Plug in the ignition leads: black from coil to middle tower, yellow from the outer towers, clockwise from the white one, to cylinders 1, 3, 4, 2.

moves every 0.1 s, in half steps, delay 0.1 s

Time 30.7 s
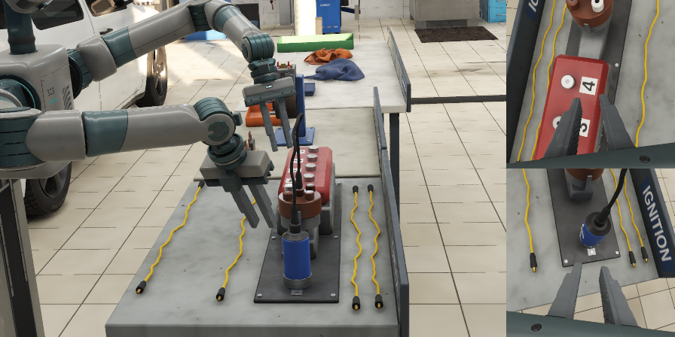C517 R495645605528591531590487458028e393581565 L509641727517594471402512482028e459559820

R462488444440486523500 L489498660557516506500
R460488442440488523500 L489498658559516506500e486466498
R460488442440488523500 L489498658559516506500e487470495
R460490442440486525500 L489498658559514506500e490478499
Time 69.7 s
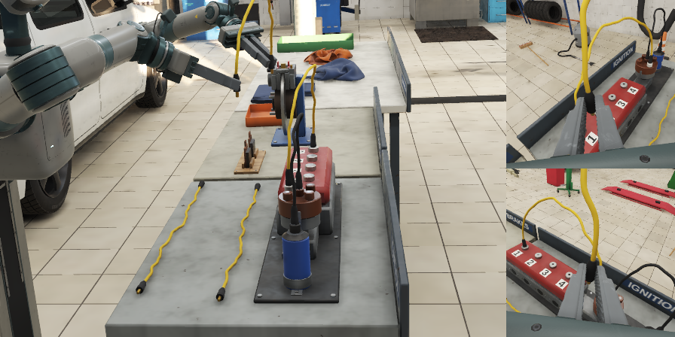C517 R484589681582547533538500407014e403560578 L506597790555547431421500438014e401586882

R502512504500510500500 L502510486500502500500
R507526511500522500500 L503522470
R516548522500538500500 L509540449500506500500
R525564529500552500500e627490617 L517556432500508500500
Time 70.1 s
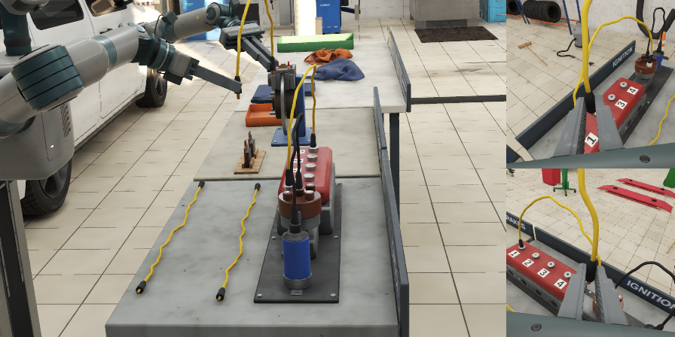C517 R485591682583548529533500406014e407560580 L507599788554547430421500439014e402586882

R536580534500564500500e650494657 L523570417500510500500
R542588534500572498500e653504687 L526580407500510500500
R548594531500578498500e641508704 L526584403500512500500
R549594525500580498500e611492713 L526584401500512498500
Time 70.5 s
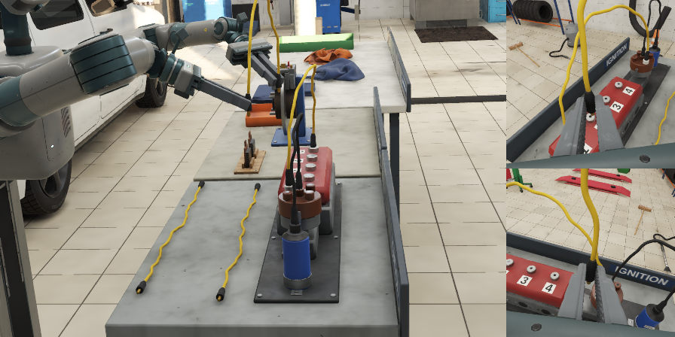C517 R493606688587548496495500400014e435560611 L512612773550548427417500444014e415588876

R554590514500580498500e581480711 L528586400500512498500
R559588504498580498500e558480701 L529586400500512498500
R565582489498580500500e540490685 L531586400500510500500
R572576476500578500500e531516662 L536584402502510500500
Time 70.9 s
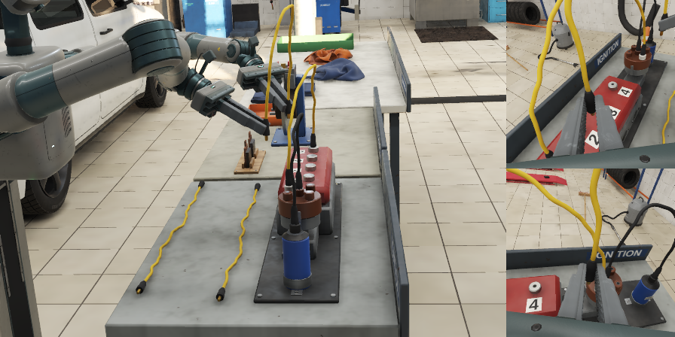C517 R501620691579548461456500410014e445557638 L516625759545547424414500449014e425591869

R574564462502576498500e528546626 L540580405502510500500
R573556452502570498500 L541574411502510500500
R566544445502550498500 L534558428
R558534441 L523538449
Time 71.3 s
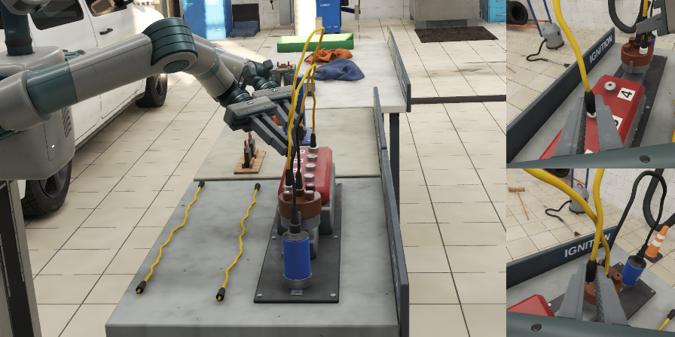C517 R514633686554548430421500439014e450563661 L523639743539548422411500455014e439597857

R544520445 L513518468500500498500
R531510452 L506506479
R519504468500500500500 L503502488
hold
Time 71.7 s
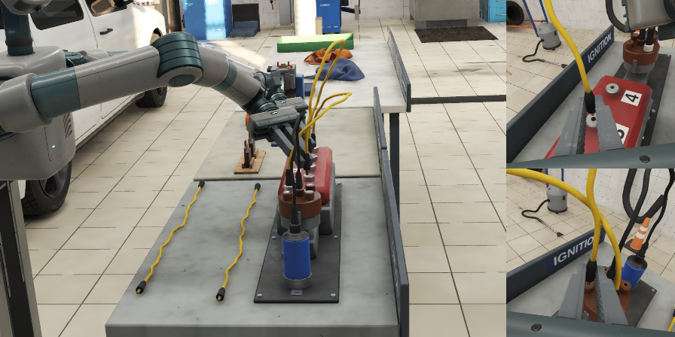C517 R523638677546548425414500448014e452569661 L527645736539548421410500456014e444600852

hold
hold
hold
hold
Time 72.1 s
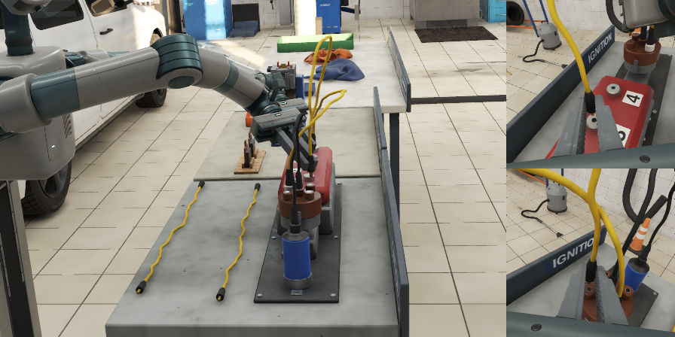C517 R524638676545547425414500448014e452569661 L528645736539548421410500456014e444600851

R498498496
R498498496
R497498494 L496496496
hold
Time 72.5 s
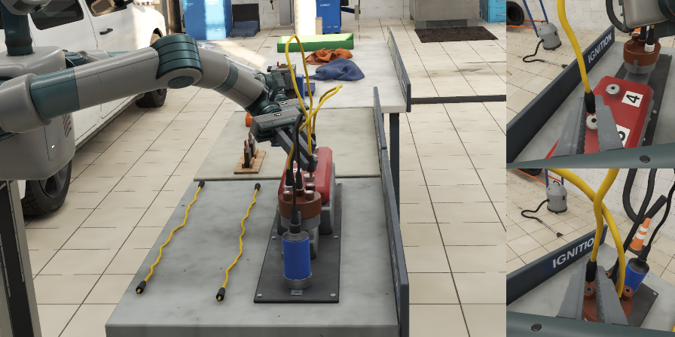C517 R524638675545548425414500448014e452569661 L528645735539548421410500456014e444600851

hold
hold
hold
hold
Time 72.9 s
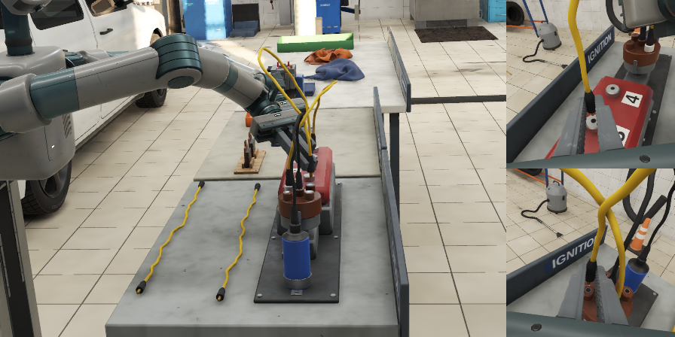C517 R524638675545548425414500448014e452569660 L527645735539548421410500456014e444600851

hold
hold
R494508499500500498500 L498508498498500498500
R492516499 L498518500496500498500
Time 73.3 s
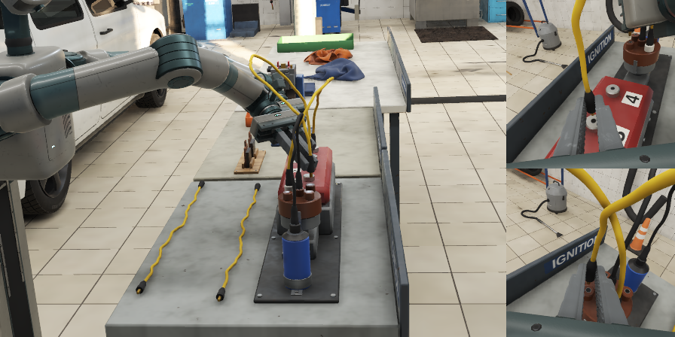C517 R524638675545548425414500448014e452569660 L527645735539548421410500456014e444600851

R492522499 L498522500
R494520499 L498520500
R496522498 L498520498
R496522496 L498522496
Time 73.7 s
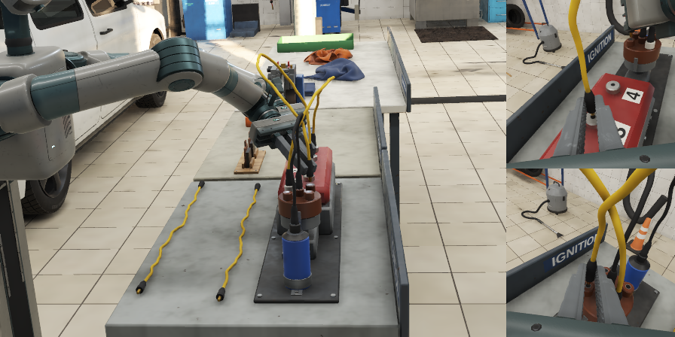C517 R524641675546547425414501448014e453571660 L528648736539546420410500456014e444604851

R498526498 L498528496
R498532498 L498536496
R498534498 L498538496
R498532498 L498540496
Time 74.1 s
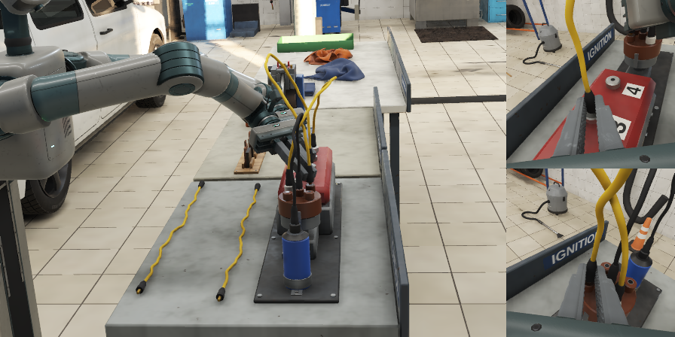C517 R523645675546546424414501448014e453575661 L527652736540545420410500456014e443608851

R498530498502500504500
R498522498 L498528496504502504500
R498512498 L498518496
R498504498 L498508496
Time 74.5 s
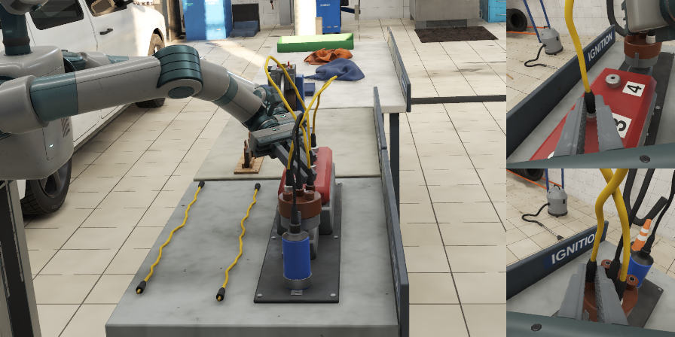C517 R523646675547544424414502448014e453576662 L527653736540543419410501456014e443609851

R498498498 L498500496
R498496498 L498494496
R498494498
hold
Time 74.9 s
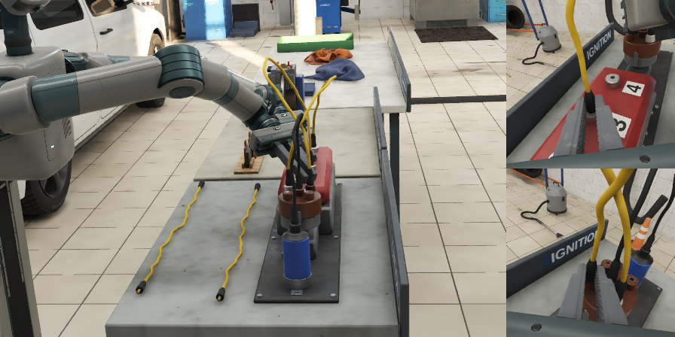C517 R524646675546546424414501449014e453575661 L528653736539546420410500456014e444607851

hold
hold
hold
R496496498500500500500 L498494496
hold
